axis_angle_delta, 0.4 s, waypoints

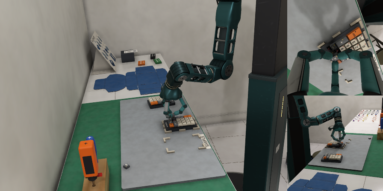R 211 275 61, 0 -1 -100, -95 31 -1, 17, tips 0 -16 136, 14 8 136, -15 9 137. Base. Camera -482 1188 663, 63 -67 -39, -75 -65 -9

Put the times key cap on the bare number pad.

position: -0.4 -0.3 -0.4; rotation: 0.14 0.14 0.98 3.9; gripper: 0.2; thumb: 0.0 0.4 -0.3; index: -0.6 -0.4 -0.5; middle: 0.7 -0.4 -0.5
base: 0.0 0.0 0.0
